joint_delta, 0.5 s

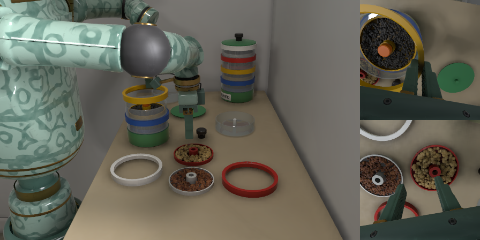R joints 92 10 -103 90 -122 91 -126, 448 0 921, 1 0 -100, 0 100 0, 48. L joints 88 60 -89 138 116 -108 104, 328 224 986, 0 0 -100, 13 99 0, 8. Torso joints 352. Base. Camera 432 -853 1324, -1 92 -40, 100 -1 -4

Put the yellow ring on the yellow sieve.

L471495493495459516494497 B500500500
